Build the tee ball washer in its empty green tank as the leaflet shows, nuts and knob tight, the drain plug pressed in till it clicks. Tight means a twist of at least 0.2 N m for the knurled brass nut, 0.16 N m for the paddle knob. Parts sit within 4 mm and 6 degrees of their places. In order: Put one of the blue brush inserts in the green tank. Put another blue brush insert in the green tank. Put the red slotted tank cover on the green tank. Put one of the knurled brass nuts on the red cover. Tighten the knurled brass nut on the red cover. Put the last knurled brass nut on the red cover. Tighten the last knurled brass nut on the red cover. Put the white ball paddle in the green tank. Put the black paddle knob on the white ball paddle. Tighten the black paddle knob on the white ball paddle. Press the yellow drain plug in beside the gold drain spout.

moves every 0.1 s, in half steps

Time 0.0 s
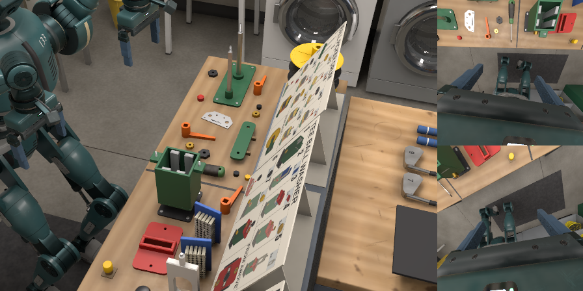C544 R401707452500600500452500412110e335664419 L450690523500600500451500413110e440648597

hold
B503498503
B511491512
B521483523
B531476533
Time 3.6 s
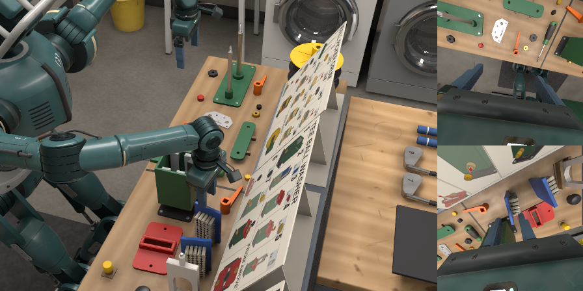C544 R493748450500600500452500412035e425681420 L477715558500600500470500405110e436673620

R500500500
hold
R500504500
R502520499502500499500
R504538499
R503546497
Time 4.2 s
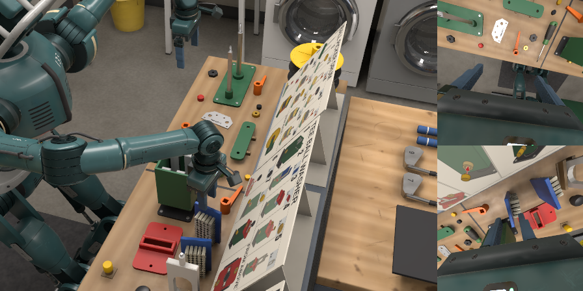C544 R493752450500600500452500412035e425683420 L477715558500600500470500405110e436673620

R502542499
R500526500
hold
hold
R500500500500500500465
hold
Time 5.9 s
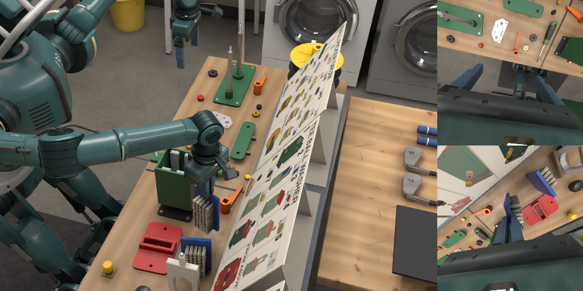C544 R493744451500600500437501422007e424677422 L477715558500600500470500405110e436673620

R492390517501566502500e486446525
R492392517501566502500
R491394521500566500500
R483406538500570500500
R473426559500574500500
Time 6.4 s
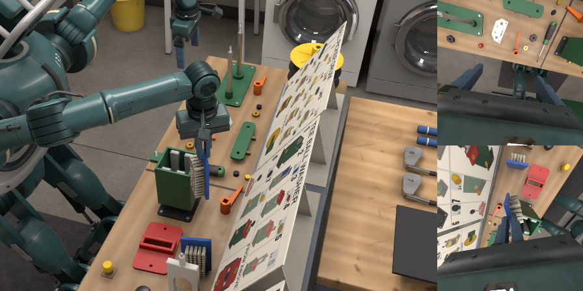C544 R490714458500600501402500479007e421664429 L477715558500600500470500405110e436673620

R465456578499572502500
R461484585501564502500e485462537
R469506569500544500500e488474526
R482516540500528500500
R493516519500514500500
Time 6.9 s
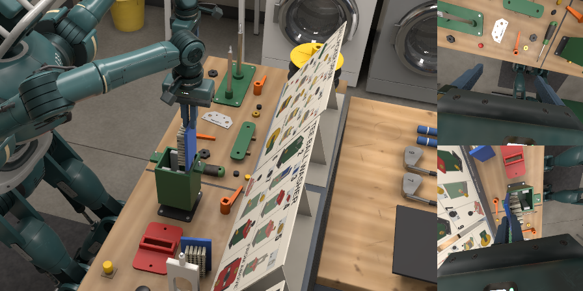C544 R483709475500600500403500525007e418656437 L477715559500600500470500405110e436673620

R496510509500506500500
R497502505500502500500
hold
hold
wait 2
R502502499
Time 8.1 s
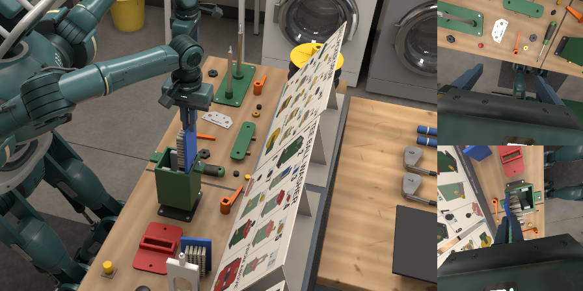C544 R482713477501600500404501529007e418657437 L477715558500600500470500405110e436673620

R500510500
R500512500
R500510500
hold
hold
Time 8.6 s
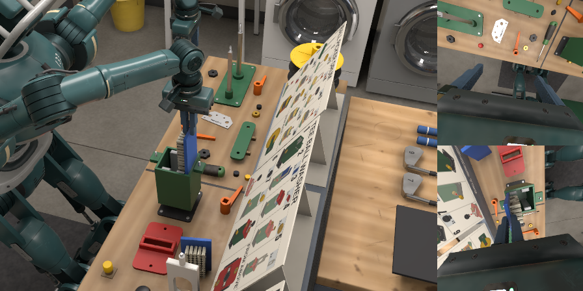C544 R482716477501600500404501529007e419658436 L477715558500600500470500405110e436673620

hold
R500524500
R500550500
R500568500
R500568500e511518495
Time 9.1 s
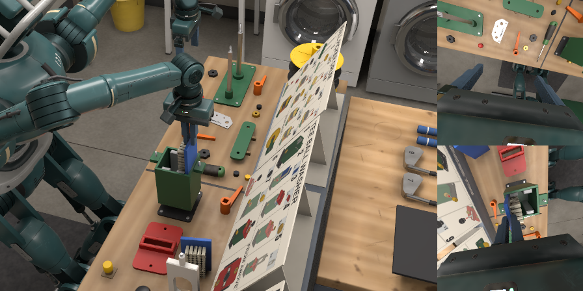C544 R482724477501600500404501529007e420660435 L477715558500600500470500405110e436673620

R500570500e512518499
R500568500
R500564500
R500556500500502500500
R498532501
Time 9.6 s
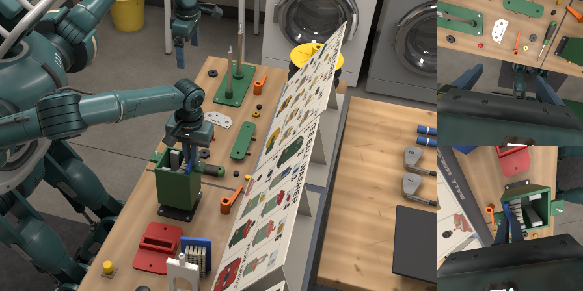C544 R482743476501600500405501530007e424666434 L477715558500600500470500405110e436673620

R498510501
hold
hold
R500500500500500500510
R500500500500500500508
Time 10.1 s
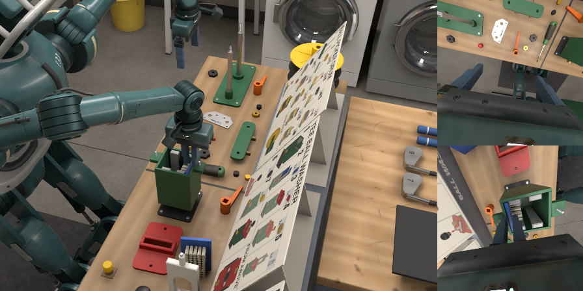C544 R482743477501600500405501530012e424666434 L477715558500600500470500405110e436673620

hold
hold
hold
hold
R502482485500510500520
R503468466500526500500
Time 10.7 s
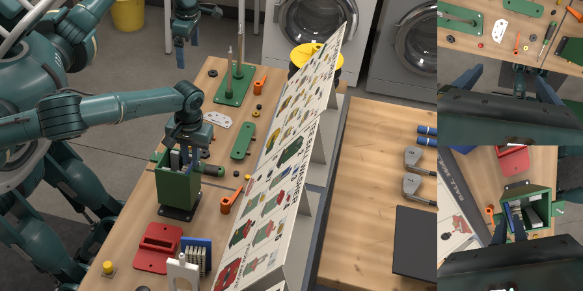C544 R482742476500600500405501532018e423666434 L477715558500600500470500405110e436673620

R507476434500550500500
R521486393497574497500e478496448
R516502384500584500500e479510437
R510512392500586500500e483524436
R508510394500586500500e481528437
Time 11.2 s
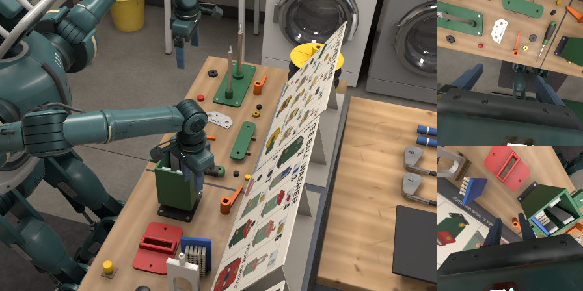C544 R484740453500600500442500581035e419667421 L477715558500600500470500405110e436673620

R508510394500584500500e482532441
R508512394500582500500e482530449
R507516405500576500500e486524462
R506524432500554500500e493524475
R505532464500530500500e501528481
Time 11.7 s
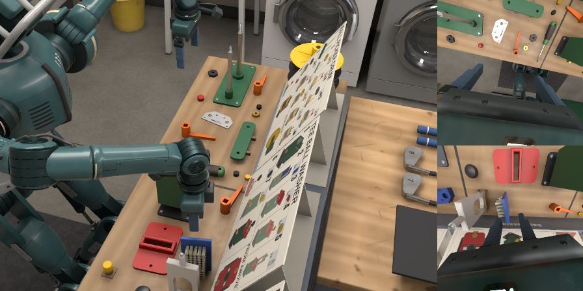C544 R486744428500600501505499600035e415674409 L477715558500600500470500405110e436673620

R503526487498512501500e501522489
R501512496
hold
R500500500500500500500
hold
hold
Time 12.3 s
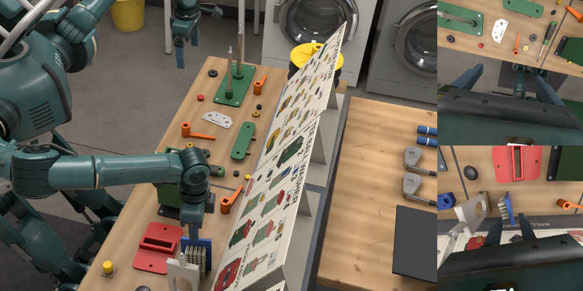C544 R486748426500600500511500599035e415677408 L477715558500600500470500405110e436673620

R500518500
R500536500
R499546498
R499542498
R500526500
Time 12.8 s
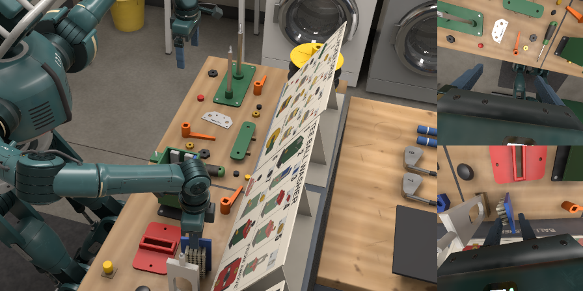C544 R486757426500600500511500599035e416681407 L477715558500600500470500405110e436673620

hold
hold
R500500500500500500465
hold
hold
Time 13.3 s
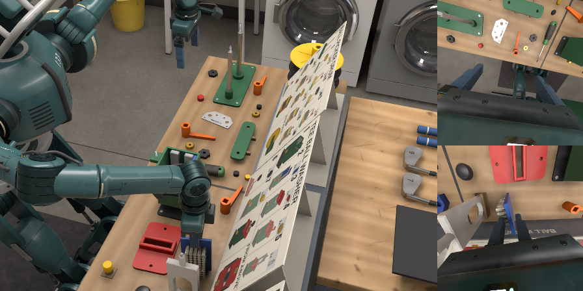C544 R486757426500600500511500599019e417682407 L477715558500600500470500405110e436673620

hold
hold
hold
hold
hold
R499474504500496500500
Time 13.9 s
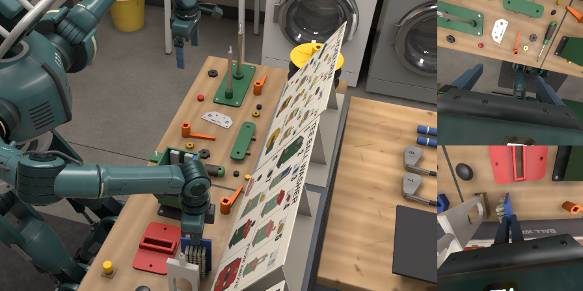C544 R486757426499600500511500599007e417682407 L477715558500600500470500405110e436673620

R498444509500488500500
R493418519499474498500
R487406528499460498500
R485400535500454500500
R484400540501450502500e488456516
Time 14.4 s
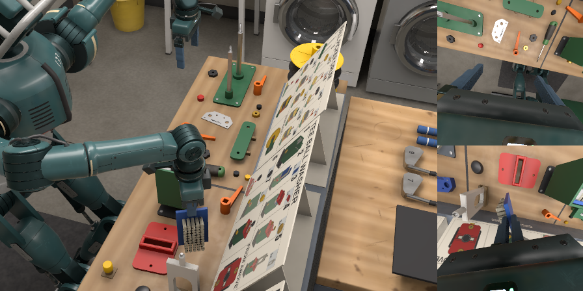C544 R484734433500600500480500598007e413673408 L477715558500600500470500405110e436673620

R483404544500450500500
R480410549500448500500
R474420563500446500500
R469432575500446500500
R465450584500448500500
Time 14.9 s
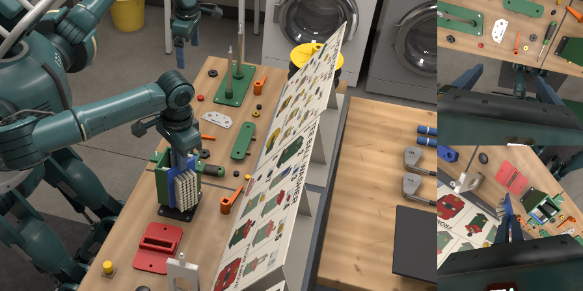C544 R477713449501600500437500578007e411664413 L477715558500600500470500405110e436673620

R463462591500450500500
R462474595501450502500
R462478595500450500500e508478537
R460486596500452500500
R463494591500456500500
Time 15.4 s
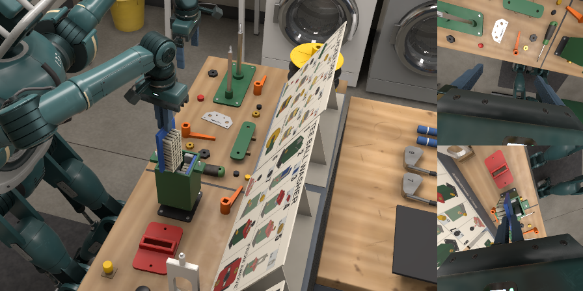C544 R468707471500600500411500546007e412658421 L477715558500600500470500405110e436673620

R473508568501468502500
R484518540502480501500
R492514517502490499500
R498508507
hold
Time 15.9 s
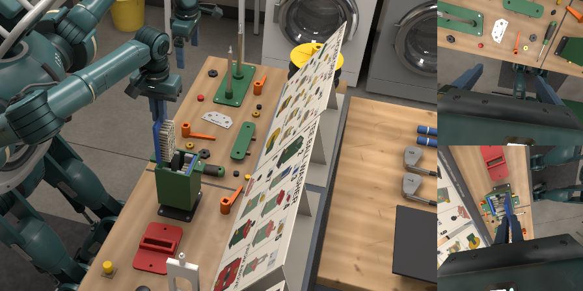C544 R464710482500600501404500529007e415659425 L477715558500600500470500405110e436673620

R501502502500500500500
hold
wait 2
R500502500
R500504500498500501500
R502508501
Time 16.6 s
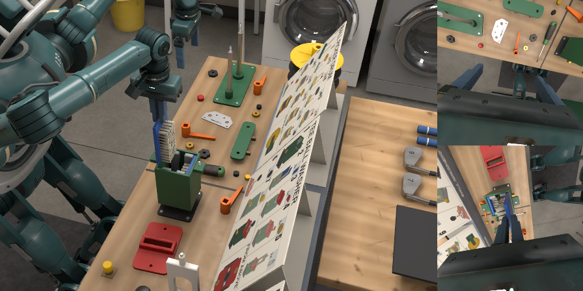C544 R464711482500600500404500529007e415659425 L477715558500600500470500405110e436673620

R502510501
R502510501
R500508500
R500508500
R500508500
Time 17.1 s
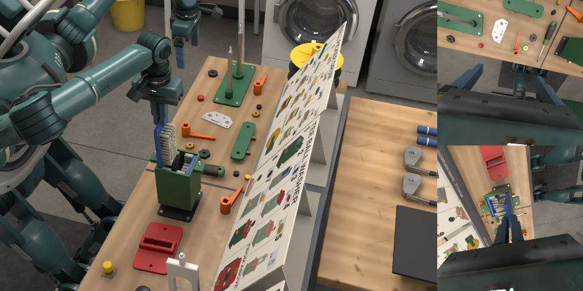C544 R464713482500600500404500529007e416660425 L477715558500600500470500405110e436673620

R500510500
R500510500
R500508500
hold
hold
hold
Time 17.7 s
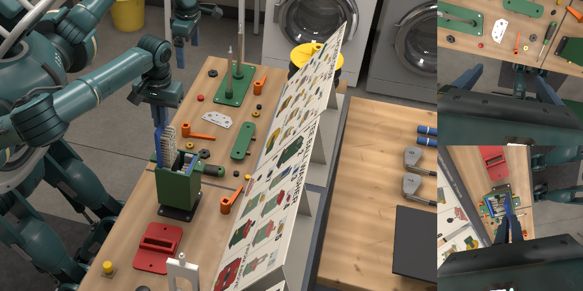C544 R464716482500600500404500529007e416661425 L477715558500600500470500405110e436673620

R498524501
R498552501
R500568500e512520497
R500570500
R498570501
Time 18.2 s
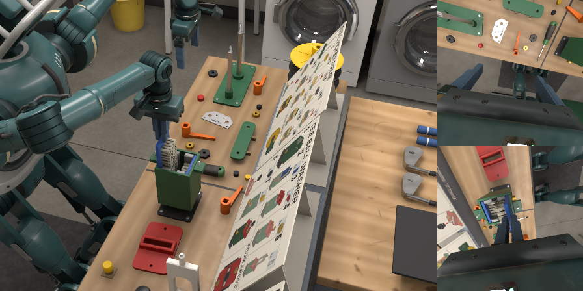C544 R464728482500600500404500529007e419665424 L477715558500600500470500405110e436673620

R498568501
R498564501
R498556501
R498534501
R498512501501500502500
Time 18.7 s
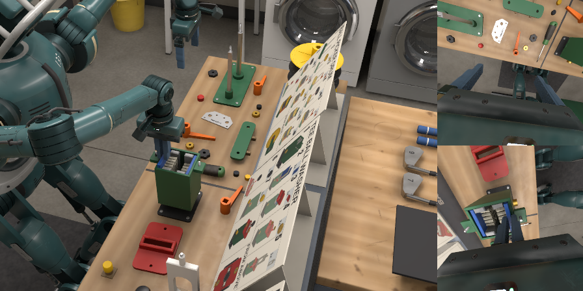C544 R464743482500600500404501529007e422671423 L477715558500600500470500405110e436673620

hold
hold
R498498501500500500510
R498498501500500500508
hold
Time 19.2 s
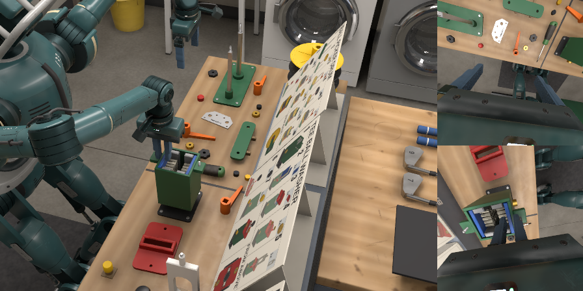C544 R464744482500600500404500529015e422671423 L477715558500600500470500405110e436673620

hold
hold
hold
R498492484501500502540
R497492466501502502540
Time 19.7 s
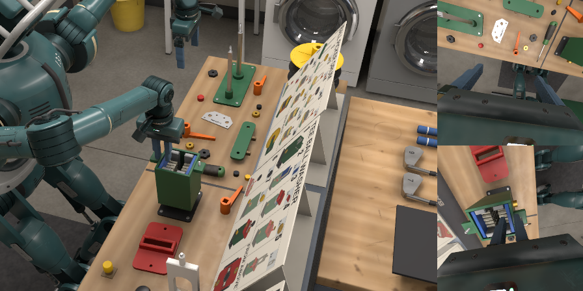C544 R464743480500600500404500530022e421671422 L477715559500600500470500405110e436673620

R494518441500516500540
R490548424498532501533e477508452
R494558423500558500500e478510456
R492580411495582505500e481516462
R507504494502500501500 L508502490 B500500500
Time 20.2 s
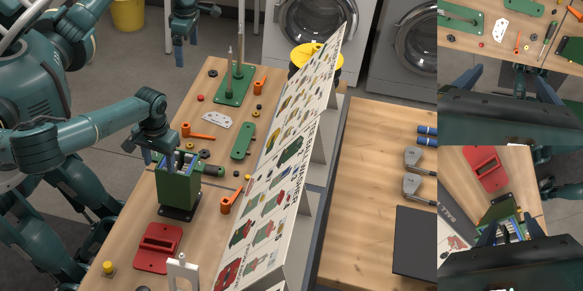C544 R463744473503600503410501545058e417670414 L476715559501600499470500405110e436673621

R511504493502502501494 L506500492
hold
R498504501499502502500
hold
R496504501499500502509
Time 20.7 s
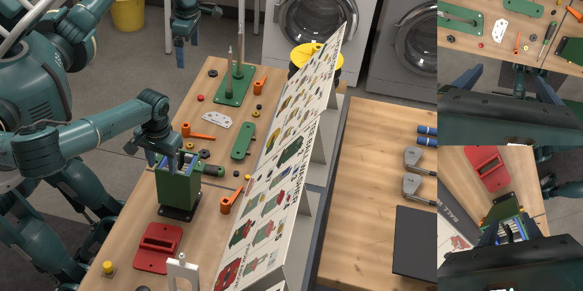C544 R464744472503600503411501546052e416671414 L477715559500600500470500405110e436673620

R496490493
R498472478
R496486455501508502500
R491518436501518502500
R491546434501542504500e477512463
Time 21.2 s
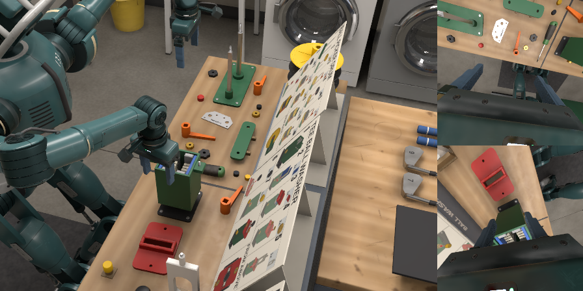C544 R462744462502600503416500554060e412671408 L477715559500600500470500405110e436673621

R495556443499566502500e485508475
R495560452499580502500e490508484
R494562454499584502500e492510488
R496562454499586502500
R496562455499584502500
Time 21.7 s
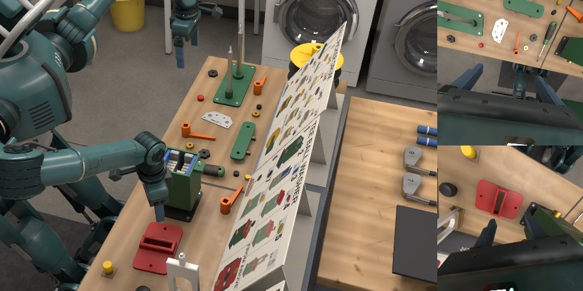C544 R461760449501600501474499597060e409673403 L477715559500600500470500405110e436673621

R495564458499582502500e498538478
R494562462499576502500e498558469
R497558474501556502500e500554477
R498552486500530500500
R499534496500512500500
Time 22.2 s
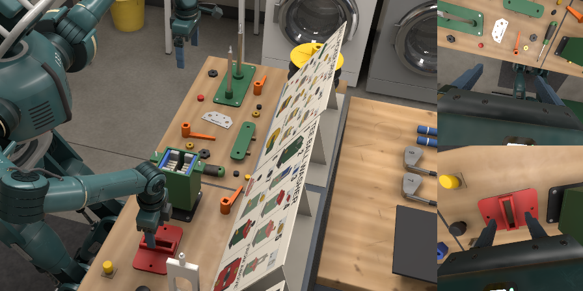C544 R460775442499600501523500597060e410685398 L477715559500600500470500405110e436673621

R500514500
hold
hold
R503520497499500498500
R507538494e508532498
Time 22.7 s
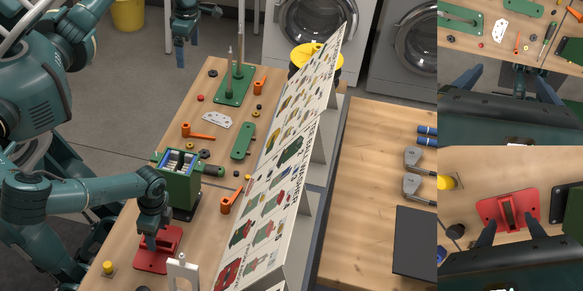C544 R460779442500600500524500597060e410686399 L477715559500600500470500405110e436673621

R505548495498502499500e507546494
R502542499
R500526500
hold
R500502500
